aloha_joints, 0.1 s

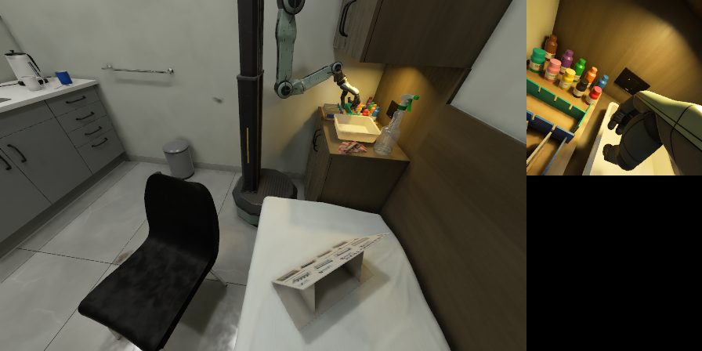R joints -22 -5 120 -19 -78 25, 522 124 944, 6 -2 -100, 99 -10 7, 28, tips 20 33 148, 31 80 149, 8 81 149, -13 49 79. Torso joints 752. Base. Camera 164 -1278 1375, -11 78 -62, 99 17 3
[-0.382, -0.090, 2.092, -0.323, -1.365, 0.441, 0.25, 0.020, 0.033, 0.148, 0.031, 0.080, 0.149, 0.008, 0.081, 0.149, -0.013, 0.049, 0.079, 0.752, 0.000, 0.000, 0.000]

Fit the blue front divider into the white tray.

[-0.480, -0.055, 2.056, -0.344, -1.374, 0.486, 0.24, 0.020, 0.034, 0.148, 0.031, 0.079, 0.149, 0.008, 0.081, 0.149, -0.014, 0.049, 0.079, 0.752, 0.000, 0.000, 0.000]
